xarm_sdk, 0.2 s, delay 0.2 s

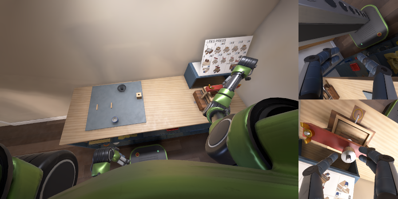R 518 -704 1092, 0 0 -100, -49 87 0, 51, tips 0 -35 145, 12 34 147, -12 34 147. L 110 153 918, -32 -47 -82, 60 57 -56, 44, tips 0 31 146, 12 -30 147, -12 -30 147. Base. Head -9 60. Camera 97 -12 1726, 49 -7 -87, -15 -99 0
right.set_servo_cartesian([518.2, -704.3, 1092.3, -179.9, 0.1, -150.9])
right.set_gripper_position(345)
right.move_thumb(0.0, -34.5, 145.3)
right.move_index(11.5, 33.8, 146.9)
right.move_middle(-11.5, 33.6, 146.8)
left.set_servo_cartesian([109.8, 153.0, 917.7, -145.8, 5.8, 137.5])
left.set_gripper_position(294)
left.move_thumb(0.0, 31.1, 145.8)
left.move_index(11.5, -29.7, 146.6)
left.move_middle(-11.5, -29.6, 146.5)
base.move(0.0, 0.0, 0.0)
head.move(-8.5, 60.1)

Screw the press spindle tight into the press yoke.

right.set_servo_cartesian([518.1, -704.1, 1092.3, -179.9, 0.1, -150.9])
right.set_gripper_position(245)
right.move_thumb(0.0, -26.6, 145.3)
right.move_index(11.5, 25.0, 147.0)
right.move_middle(-11.5, 25.9, 146.9)
left.set_servo_cartesian([109.8, 153.1, 917.7, -145.7, 5.8, 137.5])
left.move_thumb(0.0, 30.6, 145.9)
left.move_index(11.5, -30.1, 146.5)
left.move_middle(-11.5, -29.7, 146.5)
base.move(-0.1, -0.1, 0.0)
